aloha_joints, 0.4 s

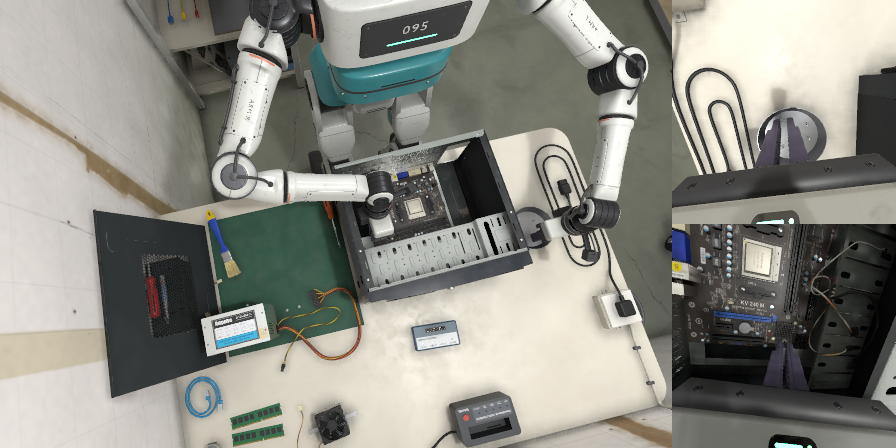R joints 74 33 -103 109 -123 73 -7, 428 -114 750, 21 0 -98, 98 1 21, 5. L joints 63 42 -79 65 -105 75 24, 539 337 719, 0 0 -100, 1 -100 0, 12. Torso joints 346. Base. Camera 609 -259 1802, -22 5 -97, 24 97 -1
[1.095, 0.732, -1.381, 1.137, -1.832, 1.307, 0.417, 0.10, 1.288, 0.577, -1.797, 1.902, -2.146, 1.272, -0.114, 0.04, 0.346, 0.000, 0.000, 0.000]

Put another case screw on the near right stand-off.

[1.095, 0.731, -1.382, 1.135, -1.833, 1.306, 0.416, 0.10, 1.278, 0.575, -1.801, 1.890, -2.155, 1.261, -0.117, 0.00, 0.346, 0.000, 0.000, 0.000]
